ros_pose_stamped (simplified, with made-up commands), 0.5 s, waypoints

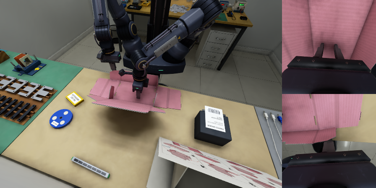R 323 -233 46, 7 12 -99, -6 -99 -13, 0. L 455 -57 15, 0 0 -100, -100 7 0, 34. Base. Camera 906 7 554, -64 -8 -76, -14 99 2
right_pose: {position: {x: 0.3226, y: -0.2326, z: 0.0459}, orientation: {x: -0.997, y: 0.032, z: -0.035, w: 0.063}}
right_gripper: {position: 0.0000}
left_pose: {position: {x: 0.4550, y: -0.0566, z: 0.0147}, orientation: {x: 0.683, y: -0.731, z: 0.001, w: 0.000}}
left_gripper: {position: 0.0337}
base: {forward: 0.0000, left: 0.0000, turn_left: 0.000}

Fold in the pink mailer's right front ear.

right_pose: {position: {x: 0.3813, y: -0.1798, z: 0.0562}, orientation: {x: -0.990, y: 0.036, z: -0.074, w: 0.112}}
left_pose: {position: {x: 0.4533, y: -0.0561, z: 0.0005}, orientation: {x: 0.682, y: -0.731, z: -0.002, w: 0.003}}
left_gripper: {position: 0.0350}
